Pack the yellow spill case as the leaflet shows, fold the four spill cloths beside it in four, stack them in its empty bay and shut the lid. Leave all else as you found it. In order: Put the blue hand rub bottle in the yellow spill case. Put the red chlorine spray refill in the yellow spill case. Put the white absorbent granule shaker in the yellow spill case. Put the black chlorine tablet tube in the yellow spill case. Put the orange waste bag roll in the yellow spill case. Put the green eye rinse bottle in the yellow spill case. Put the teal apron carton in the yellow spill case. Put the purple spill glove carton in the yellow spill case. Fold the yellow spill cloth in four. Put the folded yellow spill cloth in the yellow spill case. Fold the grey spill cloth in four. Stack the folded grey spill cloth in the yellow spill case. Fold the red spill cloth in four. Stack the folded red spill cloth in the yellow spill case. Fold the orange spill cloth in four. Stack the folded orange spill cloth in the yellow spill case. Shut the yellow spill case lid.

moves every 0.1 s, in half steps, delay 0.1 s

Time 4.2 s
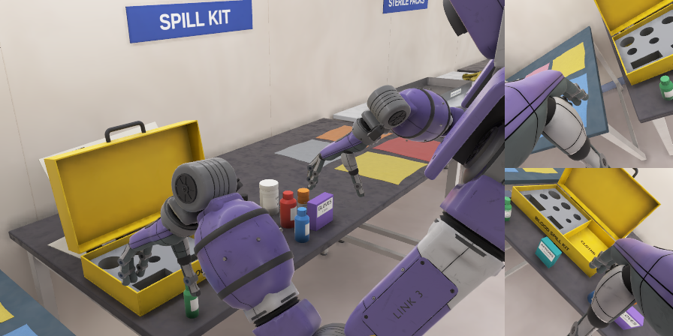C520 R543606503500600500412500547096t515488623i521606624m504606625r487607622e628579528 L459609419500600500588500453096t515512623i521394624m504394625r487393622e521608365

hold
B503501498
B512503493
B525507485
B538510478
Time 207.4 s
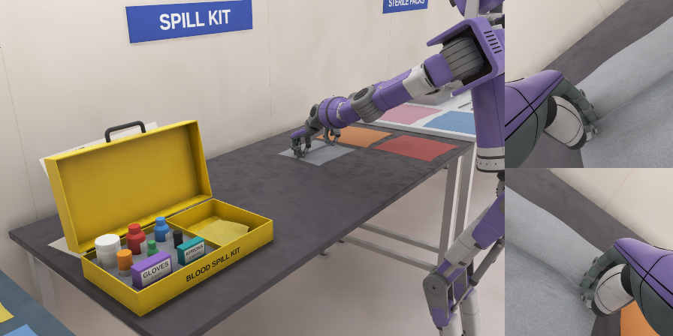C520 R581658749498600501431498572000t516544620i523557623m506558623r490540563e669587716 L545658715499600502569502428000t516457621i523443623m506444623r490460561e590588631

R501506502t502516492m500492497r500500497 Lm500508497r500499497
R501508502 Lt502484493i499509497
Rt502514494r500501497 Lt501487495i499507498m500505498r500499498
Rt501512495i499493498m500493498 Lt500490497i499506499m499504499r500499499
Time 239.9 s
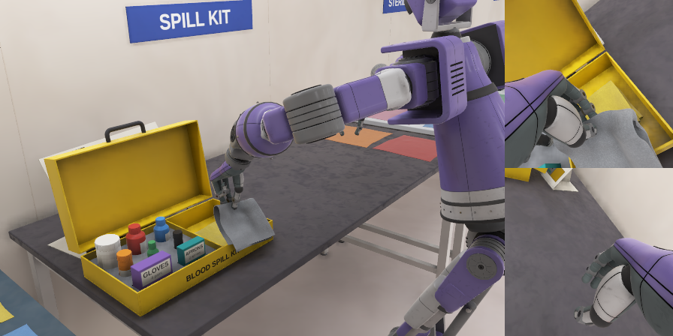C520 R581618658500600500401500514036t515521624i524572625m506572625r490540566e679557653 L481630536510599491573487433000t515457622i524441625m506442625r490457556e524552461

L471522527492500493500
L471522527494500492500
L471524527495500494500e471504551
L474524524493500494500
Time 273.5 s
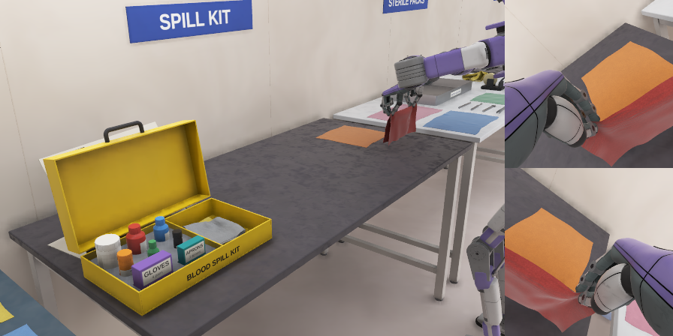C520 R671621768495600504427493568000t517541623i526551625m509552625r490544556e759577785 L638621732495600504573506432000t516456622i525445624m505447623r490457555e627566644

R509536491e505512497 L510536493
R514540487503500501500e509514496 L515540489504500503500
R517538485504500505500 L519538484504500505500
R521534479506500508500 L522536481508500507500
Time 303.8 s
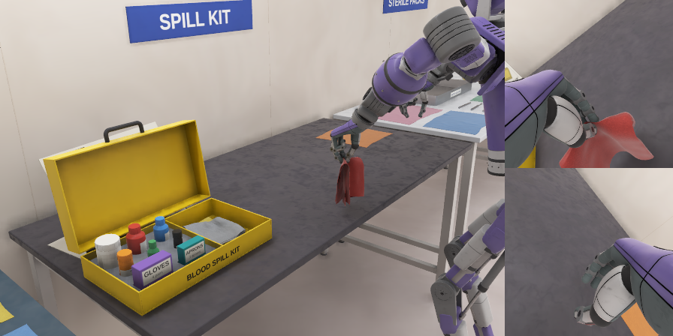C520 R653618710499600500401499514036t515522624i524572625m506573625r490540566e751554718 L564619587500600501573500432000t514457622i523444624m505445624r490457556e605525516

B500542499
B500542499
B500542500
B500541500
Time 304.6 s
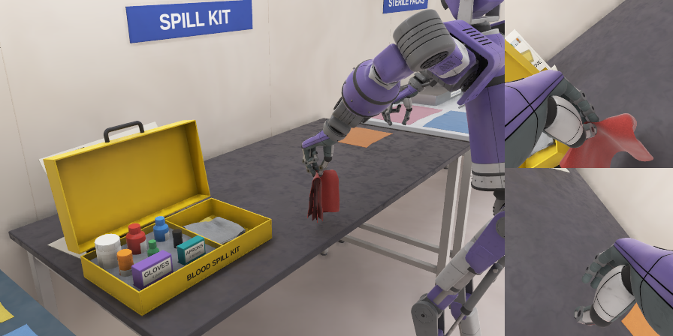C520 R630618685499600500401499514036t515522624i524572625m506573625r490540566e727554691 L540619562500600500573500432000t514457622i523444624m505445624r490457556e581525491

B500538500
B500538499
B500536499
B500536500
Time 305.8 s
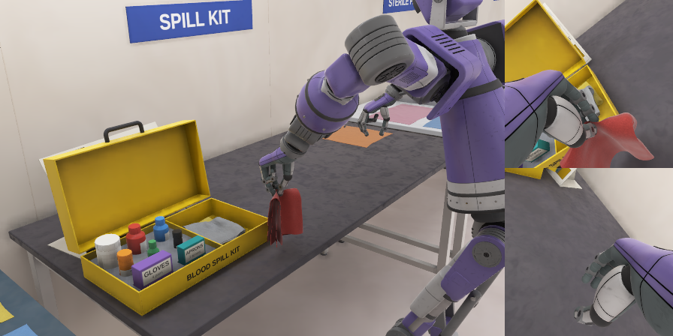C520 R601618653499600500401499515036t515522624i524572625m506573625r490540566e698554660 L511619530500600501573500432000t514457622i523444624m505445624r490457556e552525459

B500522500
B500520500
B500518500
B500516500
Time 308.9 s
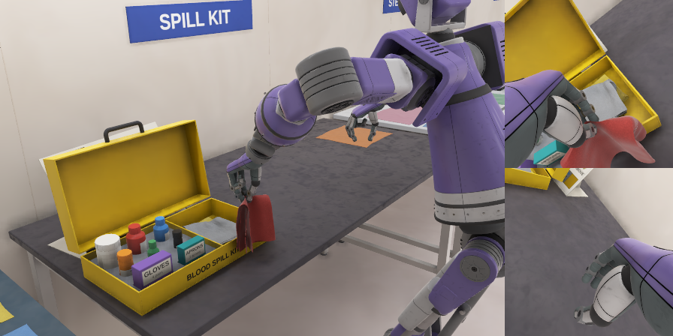C520 R589618640499600500401499515036t515522624i524572625m506573625r490540566e686554646 L491622528503600498575496434000t514457622i523444624m505445624r490457556e530535450

L463512533496500495500
L464514532496500495500
L464516532495500494500
L466518531493500494500
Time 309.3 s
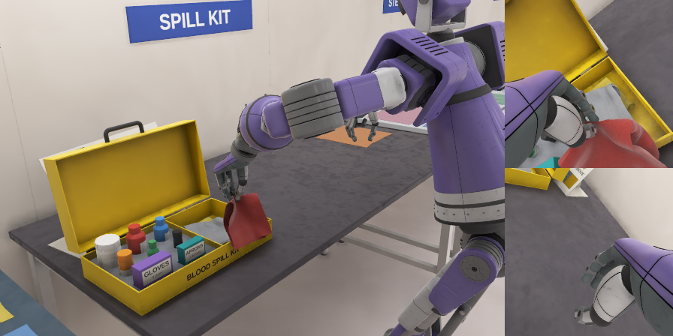C520 R589618640499600500401499515036t515522624i524572625m506573625r490540566e686554646 L483624535507600494574491434000t514457622i523444624m505445624r490457556e524548454

L466518531493500494500
L468518531495500494500
L468518531495500494500
L469520528492500493500
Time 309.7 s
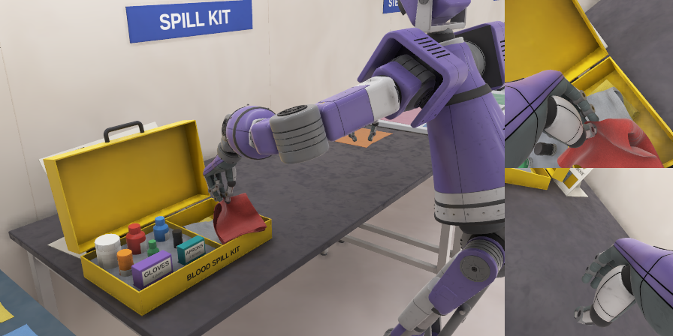C520 R589618640499600500401499515036t515522624i524572625m506573625r490540566e686554646 L476628542512599490574484434000t514457622i523444624m505445624r490457556e519561462

L469522528492500493500
L471524527493500494500
L475526523493500494500
L479526521495500494500
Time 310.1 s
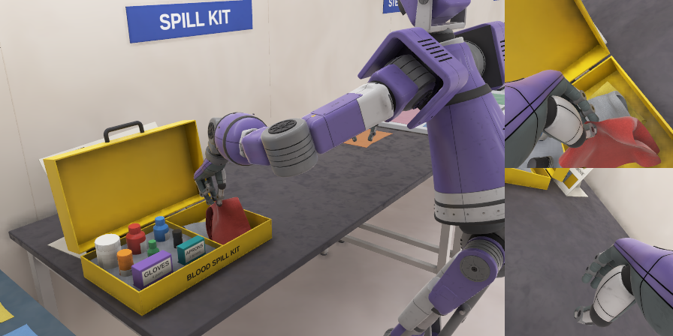C520 R589618640499600500401499515036t515522624i524572625m506573625r490540566e686554646 L470633547518597484573476435000t514457622i523444624m505445624r490457556e515571472

L480526518495500494500
L480528518493500494500
L482530517493500494500
L481528516495500494500
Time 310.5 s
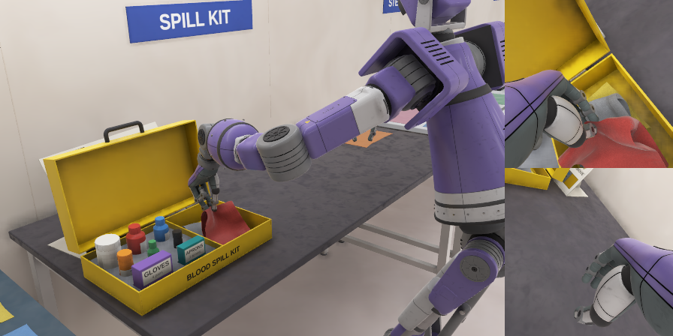C520 R589618640499600500401499515036t515522624i524572625m506573625r490540566e686554646 L466639551523595480571470437000t514457622i523444624m505445624r490457556e513576481

L484526512496500495500
L485524511496500497500
L489520510496500497500
L491518509496500497500
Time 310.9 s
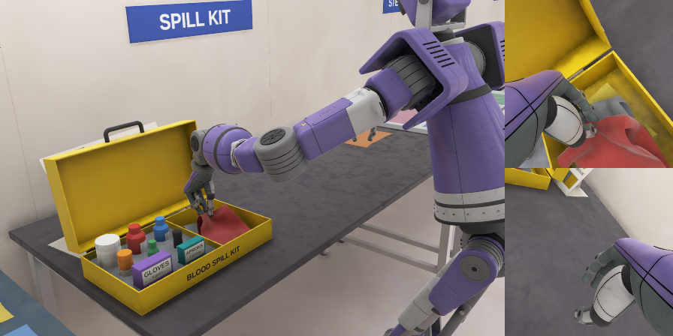C520 R589618640499600500401499515036t515522624i524572625m506573625r490540566e686554646 L463644554526594477570465438000t514457622i523444624m505445624r490457556e512580489

L494516507
L495514504497500499500
hold
hold
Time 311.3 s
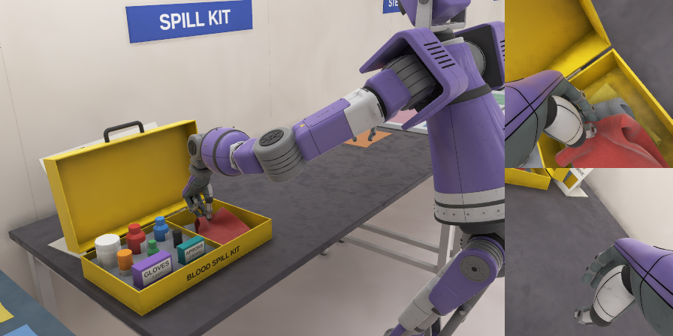C520 R589618640499600500401499515036t515522624i524572625m506573625r490540566e686554646 L462647555528593475569463438000t514457622i523444624m505445624r490457556e511582494

L500500500
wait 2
L498500501498500496500
L498500501496500495500
L497502504495498494500
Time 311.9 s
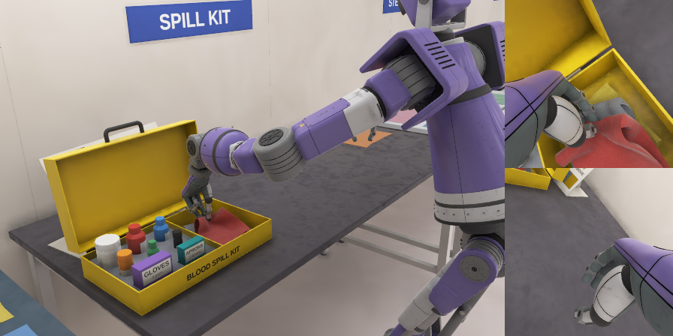C520 R589618640499600500401499515036t515522624i524572625m506573625r490540566e686554646 L462647555529592474569461439000t514457622i523444624m505445624r490457556e511582495

L497502504494498492500
L496502502491500491500
L496502502492500493500
L496504502492500493500
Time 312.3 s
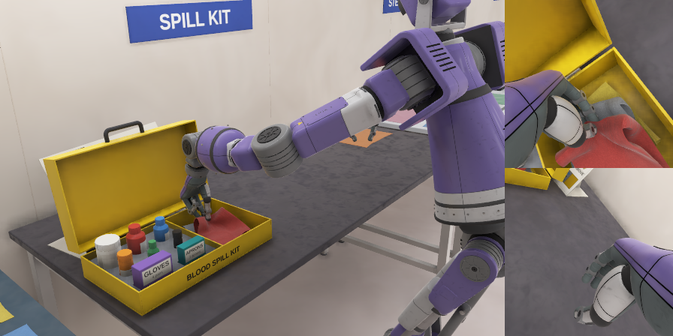C520 R589618640499600500401499515036t515522624i524572625m506573625r490540566e686554646 L462648555535589470566454441000t514457622i523444624m505445624r490457556e510582500

L497502504494500492500
L497502504494500492500
L496502502492500493500
L498502501493500494500
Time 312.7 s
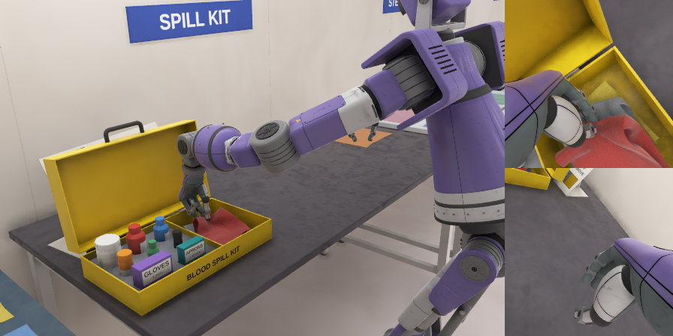C520 R589618640499600500401499515036t515522624i524572625m506573625r490540566e686554646 L461648556540585466564447444000t515457622i523444624m505445624r490457556e510581507

L498500501496500495500
hold
hold
hold
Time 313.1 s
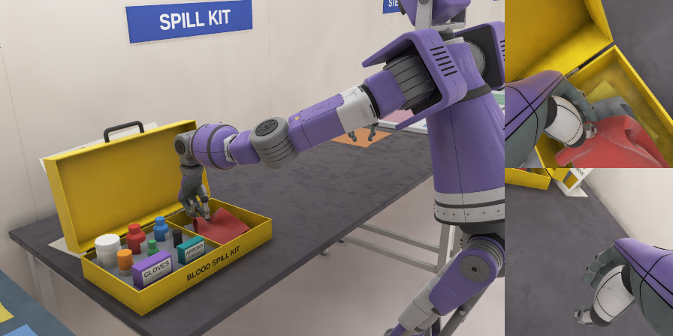C520 R589618640499600500401499515036t515522624i524572625m506573625r490540566e686554646 L461648556542583463562444445000t515457622i523444624m505445624r490457556e509580511

L500500500
Lt503480491i498510496m500510495
L498498501t502492497i499504499m500504498r500502504
L498494501t501507501i501496500m501495500r500503507
L499492503t500514502i501492501m501491501r500501506
L499492503t500513502i501493501m501493501r500500506
L498494501t500511501i500493501m500493501r500500504
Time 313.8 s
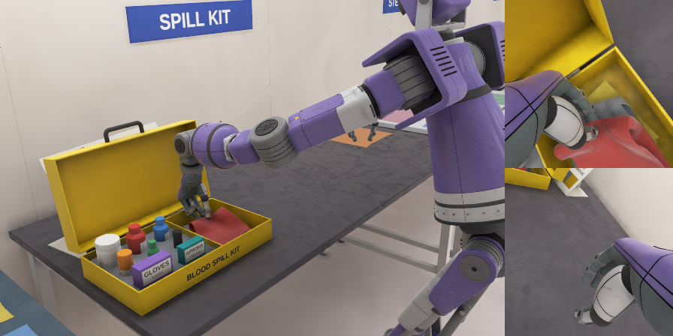C520 R589618640499600500401499515036t515522624i524572625m506573625r490540566e686554646 L461647556542583463562444445008t515463623i523440625m506440624r490459562e509580511

L500496500t500505500
Lt500502500i500498500m500498500
L500498500
hold
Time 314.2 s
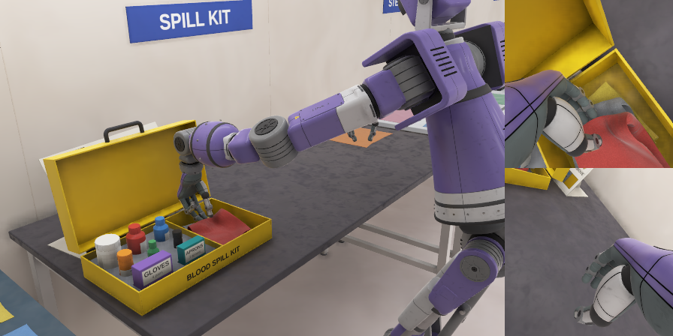C520 R589618640499600500401499515036t515522624i524572625m506573625r490540566e686554646 L461646556542583463562444445024t515473624i524434626m506434625r490459566e509580511

L500500500
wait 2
L500498500
L500492500504500503500
L500484500504502505500
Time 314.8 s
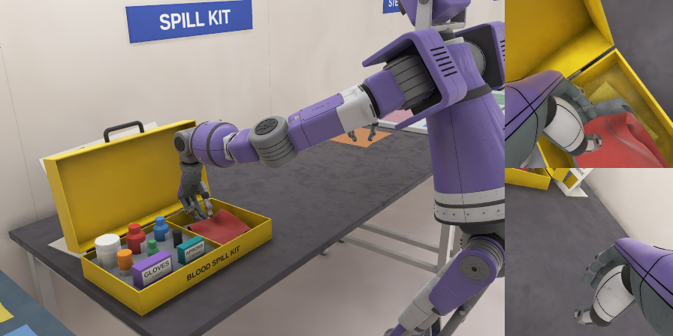C520 R589618640499600500401499515036t515522624i524572625m506573625r490540566e686554646 L461646556542583463562444445024t515473624i524434625m507434625r490459566e509580511

L500476500506502508500
L500472500509502509500
L500472500509502509500e497488461
L502474499509502509500t500501500i500499500m500499500
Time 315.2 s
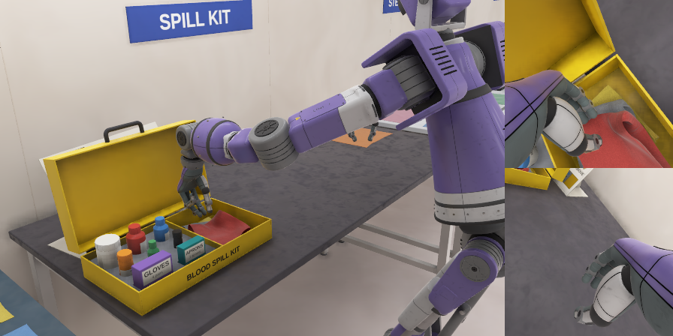C520 R589618640499600500401499515036t515522624i524572625m506573625r490540566e686554646 L460642556537587467564450442024t515473624i524434625m507434625r490459566e509579505

L505472497510500511500
L512474497512500512500
L517472494513500514500
L519474493514500516500
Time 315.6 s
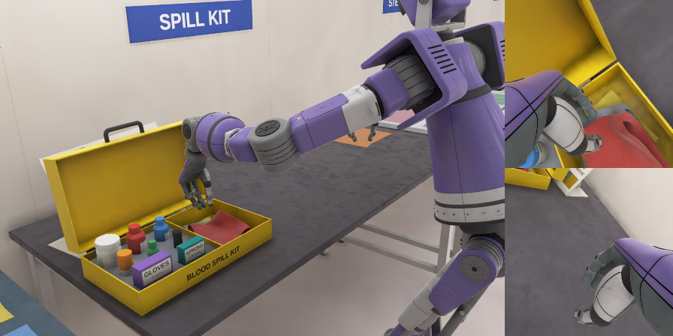C520 R589618640499600500401499515036t515522624i524572625m506573625r490540566e686554646 L461636556529592473568460438026t515473624i524433625m507433625r490459566e509577495

L520474491514500516500
L523476492516500515500
L521476492516500515500
L521476492513500514500
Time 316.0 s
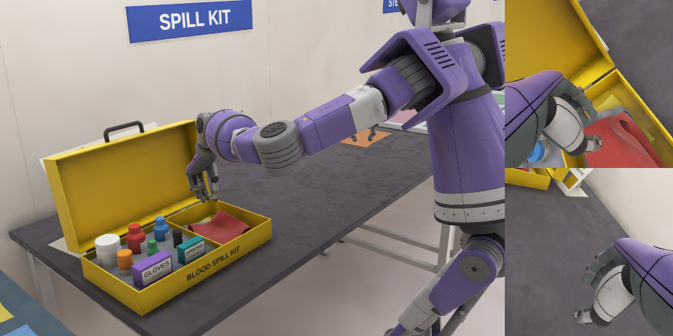C520 R589618640499600500401499515036t515522624i524572625m506573625r490540566e686554646 L465631555518597483571475435026t515473624i524433625m507433625r490459566e511575483

L517480494512500512500
L515484495511500510500
L512488497508500507500
L507492497504500505500
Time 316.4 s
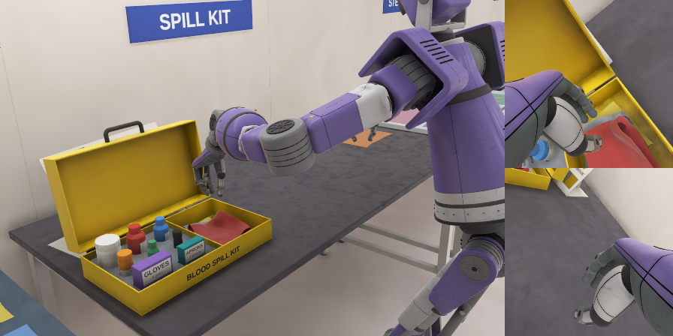C520 R589618640499600500401499515036t515522624i524572625m506573625r490540566e686554646 L469627554509599492573488433026t515474624i524433625m507433625r490459566e514571474

hold
hold
hold
L504508505504500503500
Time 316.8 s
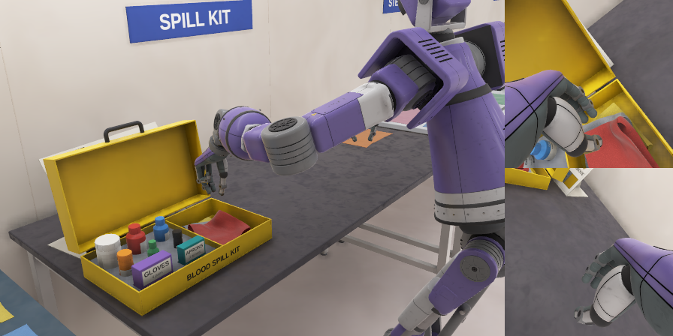C520 R589618640499600500401499515036t515522624i524572625m506573625r490540566e686554646 L470626554507600494573491433026t515474624i524433625m507433625r490459566e515570472

L511520510504500505500
L517534512506500508500
L518540514506502508500
L517542512505502506500
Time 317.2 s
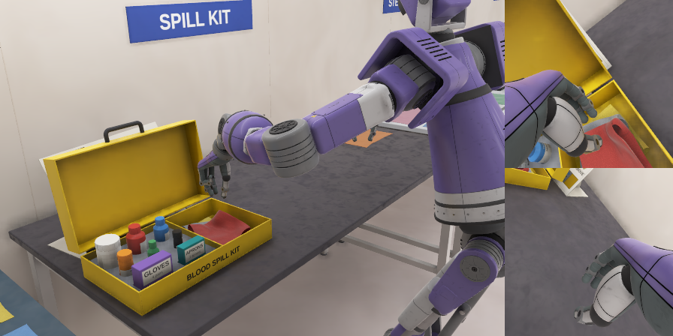C520 R589618640499600500401499515036t515522624i524572625m506573625r490540566e686554646 L471629555504600497574495433026t515474624i524433625m507433625r490459566e516571471

L511538508504500505500
L506538504
L503536501
L500528500
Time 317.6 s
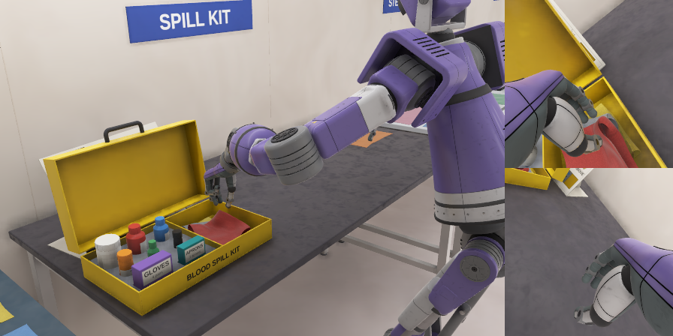C520 R589618640499600500401499515036t515522624i524572625m506573625r490540566e686554646 L474638557500600500573500432026t515474624i524433625m507433625r490459566e517575471

L499520498
L500510500
hold
hold
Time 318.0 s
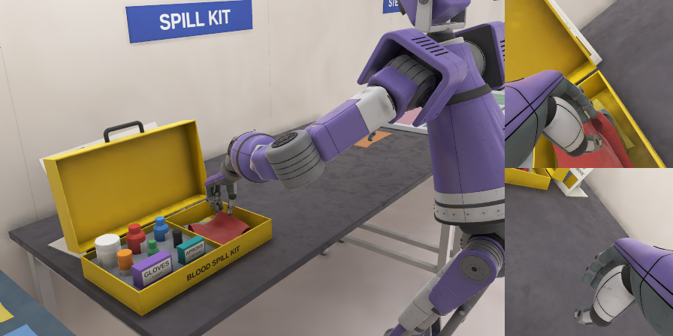C520 R589618640499600500401499515036t515522624i524572625m506573625r490540566e686554646 L474642557500600500573500432026t515474624i524433625m507433625r490459566e517577472

L500500500
hold
L500504500
L498510501
L498512501
L498512501
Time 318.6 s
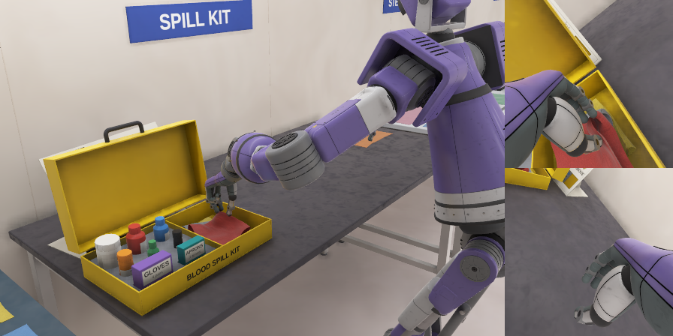C520 R589618640499600500401499515036t515522624i524572625m506573625r490540566e686554646 L474643557500600500573500432026t515474624i524433625m507433625r490459566e518578472

L498512501
L500512500
L500512500
L498512501
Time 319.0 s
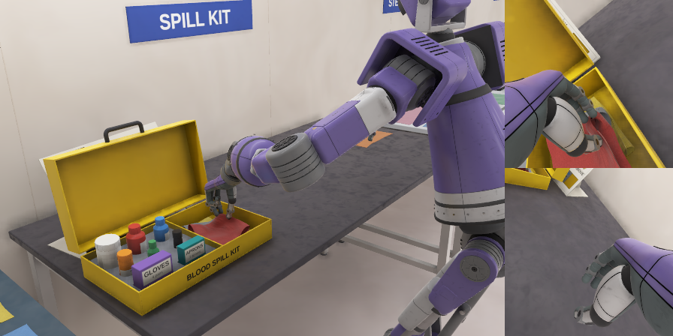C520 R589618640499600500401499515036t515522624i524572625m506573625r490540566e686554646 L473646558500600500573500432026t515474624i524433625m507433625r490459566e518579473

L499514503
L499512503
L500512500
L499512498
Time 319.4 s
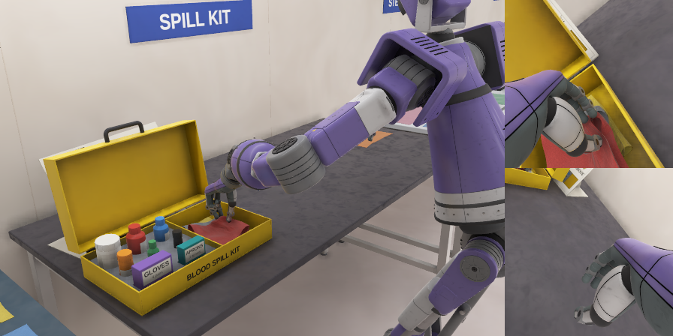C520 R589618640499600500401499515036t515522624i524572625m506573625r490540566e686554646 L473648558500600500573500432026t515474624i524433625m507433625r490459566e518580474

L500512500
L498512501
L498514501
L499512503
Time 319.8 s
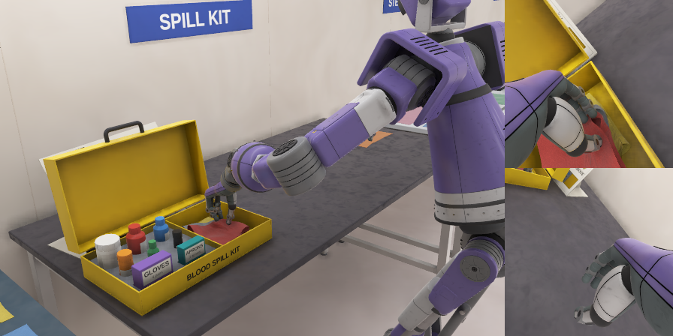C520 R589618640499600500401499515036t515522624i524572625m506573625r490540566e686554646 L473651558500600500573500432026t515473624i524433625m507433625r490459566e518582474

L501508502
hold
L499502498
Li500499500m499499501
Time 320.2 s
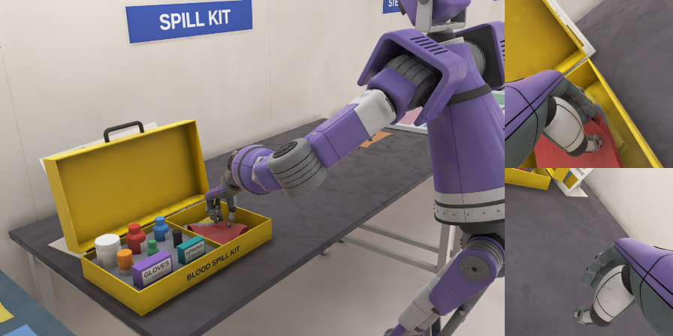C520 R589618640499600500401499515036t515522624i524572625m506573625r490540566e686554646 L473652558500600500573500432026t515473624i524433625m507433625r490459566e519583475

L497500499
L500490500
L500478500t500501501e495482494
L502470499
L502464499m501500500
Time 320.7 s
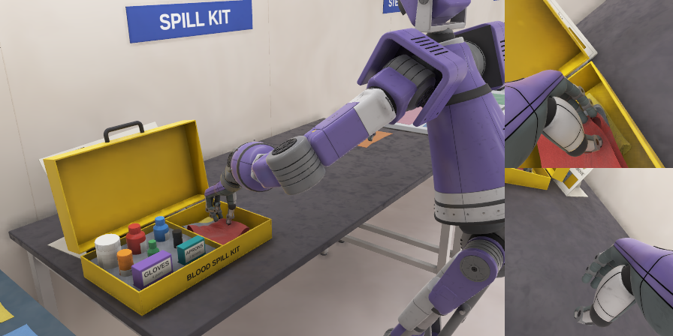C520 R589618640499600500401499515036t515522624i524572625m506573625r490540566e686554646 L473649558500600500573500432027t515474625i524432625m506432626r490459566e518581474

L504462498502502499500t500499499
L507458501502504499500t500499499i500501500
L513450500500508500500
L519442502500514500500t500503500i500498500m500498499
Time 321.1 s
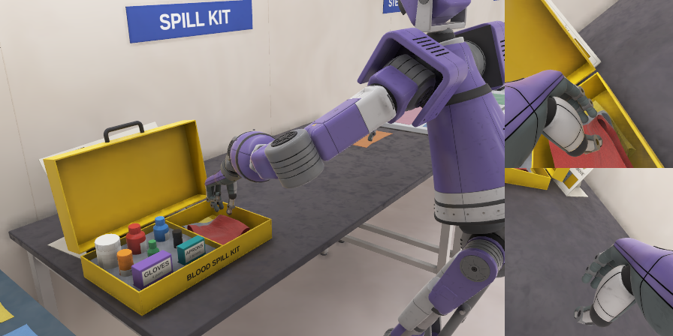C520 R589618640499600500401499515036t515522624i524572625m506573625r490540566e686554646 L474641558500600500572500431026t515473624i524433625m507432626r490459566e517577472

L526440503500518500500t500508500i500492500m500492499
L534444506500518500500m500493500
L545452512500522500500t500505500
L559460517499526498500
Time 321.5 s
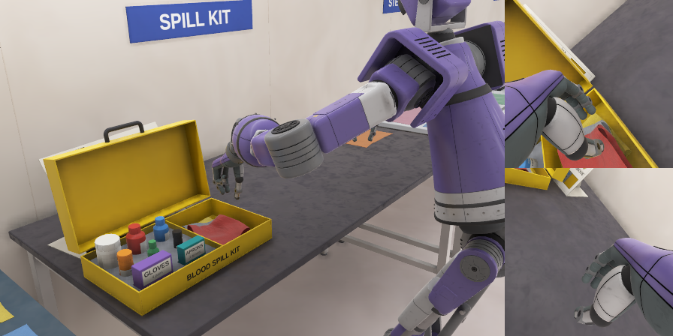C520 R589618640499600500401499515036t515522624i524572625m506573625r490540566e686554646 L480629559499600500563501422040t515480624i524426625m507425625r490459566e517570469

L568472521499528498500
L570478522500528500500
L570482522500526500500
L565484520499524498500
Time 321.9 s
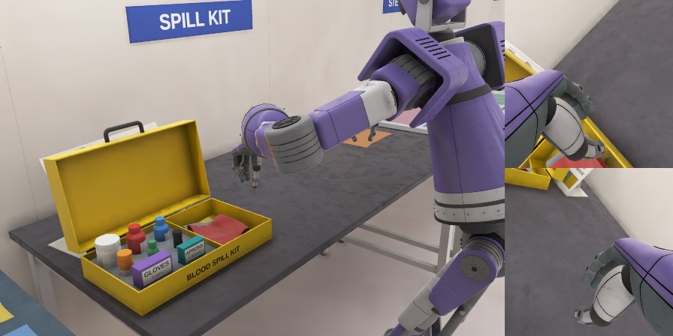C520 R589618640499600500401499515036t515522624i524572625m506573625r490540566e686554646 L495623563499600500546500411042t515482624i524425625m507425625r490459566e517568467

L558486519499522498500
L547488515502518499500
L533492509502514499500
L520496506
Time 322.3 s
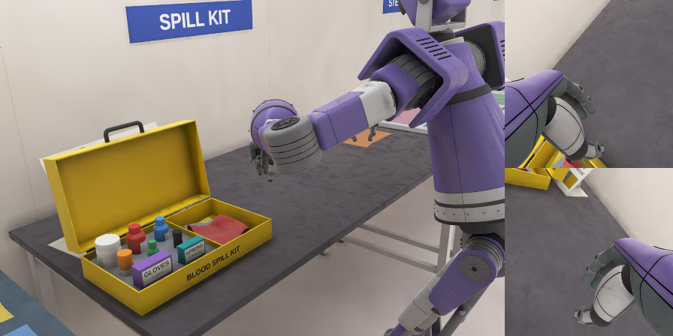C520 R589618640499600500401499515036t515522624i524572625m506573625r490540566e686554646 L506620567500600501532501405042t515482624i524425625m507425625r490459566e516568469

L511498504499504498500
hold
L500500500500500500500
hold
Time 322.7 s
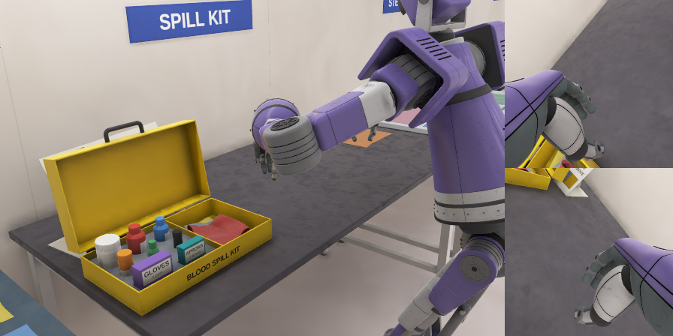C520 R589618640499600500401499515036t515522624i524572625m506573625r490540566e686554646 L508619567500600500530500404042t515482624i524425625m507425625r490459566e516569469

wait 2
B500499500
B500497500
B500495500
B500493500
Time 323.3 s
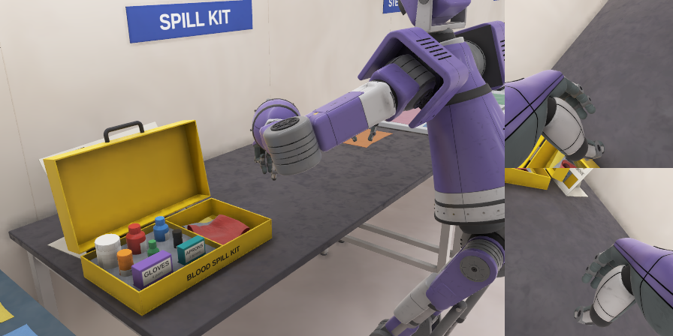C520 R589618640499600500401499515036t515522624i524572625m506573625r490540566e686554647 L508619568500600500530500405042t515482624i524425625m507425625r490459566e516569469

B501491500
B501488500
B501486500
B500485500
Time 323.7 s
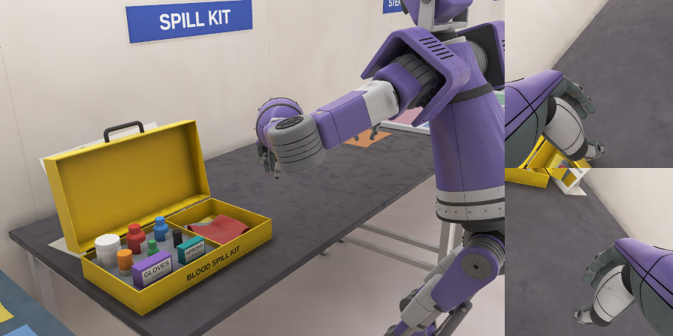C520 R591618643499600500401499515036t515522624i524572625m506573625r490540566e688554649 L510619570500600500530500405042t515482624i524425625m507425625r490459566e519569472

L500500500 B501483500
B501481499
B501478499
B501477500
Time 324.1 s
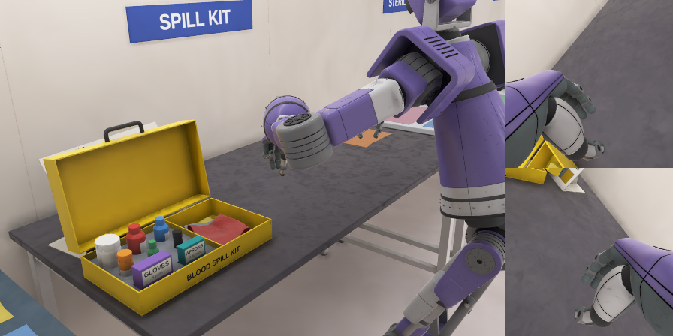C520 R596618648499600500401499515036t515522624i524572625m506573625r490540566e693554655 L515619576500600500530500405042t515482624i524425625m507425625r490459566e523569478

B501475500
B501474500
B501472500
B501470500
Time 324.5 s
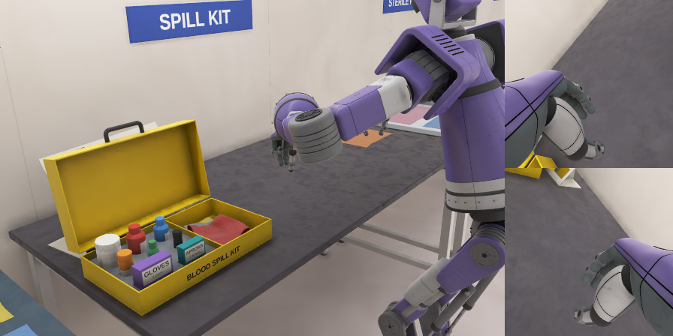C520 R603618656499600500401499515036t515522624i524572625m506573625r490540566e700554663 L522619584500600500530500405042t515482624i524425625m507425625r490459566e530569486

B502469499
B502467499
B502466500
B501465500
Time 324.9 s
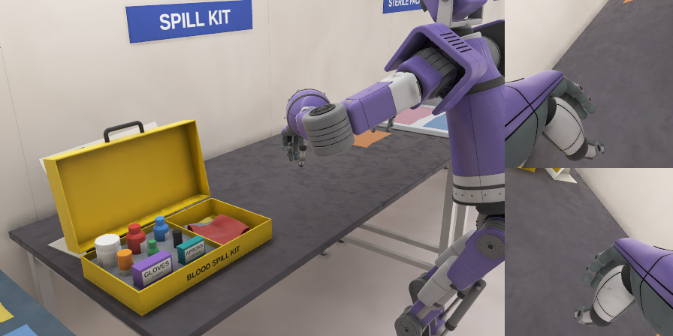C520 R611618666499600500401499515036t515522624i524572625m506573625r490540566e708554672 L530619594500600500530500404042t515482624i524425625m507425625r490459566e538569496

B501464500
B502463499
B502462499
B502461500
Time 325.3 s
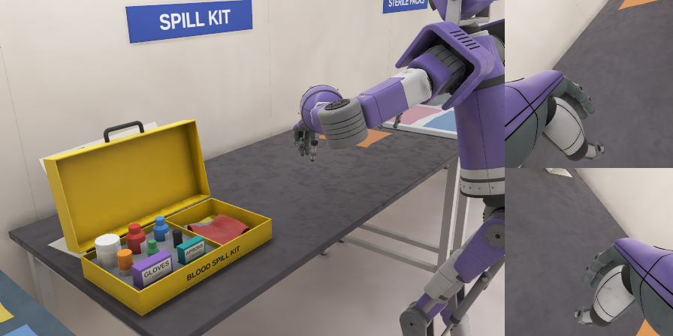C520 R621618678499600500401499515036t515522624i524572625m506573625r490540566e718554684 L540619606500600500530500404042t515482624i524425625m507425625r490459566e548569507

B502460500
B502459500
B502459499
B502459499
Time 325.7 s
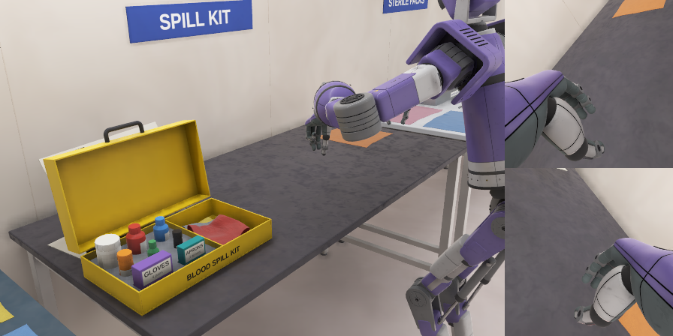C520 R632618691499600500401499515036t515522624i524572625m506573625r490540566e729554697 L551619619500600500529500404042t515482624i524425625m507425625r490459566e559569520

B502459499
B501459500
B501458500
B502458500
